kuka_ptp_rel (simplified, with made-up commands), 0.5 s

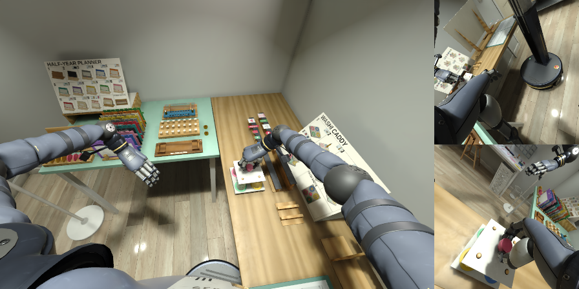R joints 62 6 -83 30 112 -71 -101, 575 -43 123, -1 0 -100, -36 93 1, 29, tips 15 25 124, 23 68 124, 6 69 124, -10 40 64, -21 39 58. L joints 54 68 -81 76 120 -76 -117, 409 409 169, 0 0 -100, 38 92 0, 96, tips 15 34 108, 21 -127 110, 4 -128 111, -12 -128 107, -30 -123 86. Torso joints 912. Base. Head 12 50. Camera 126 18 799, 63 13 -77, 21 -98 0

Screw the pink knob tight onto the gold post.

R: PTP_REL {A1 0.05, A2 -0.33, A3 -0.05, A4 -0.49, A5 0.03, A6 -0.07, A7 -0.11}
R: GRIP(12.1)
R: SET_thumb({thumb_x 1.4, thumb_y 14.5, thumb_z -3.9})
R: SET_index({index_x -0.8, index_y -6.1, index_z -1.8})
R: SET_middle({middle_x -1.0, middle_y -5.7, middle_z -1.4})
R: SET_ring({ring_x 0.1, ring_y -0.1, ring_z -0.6})
R: SET_little({little_x -0.1, little_y 0.4, little_z -1.9})
L: PTP_REL {A1 -0.04, A2 -0.12, A3 0.01, A4 -0.38, A5 0.10, A6 -0.13, A7 -0.27}
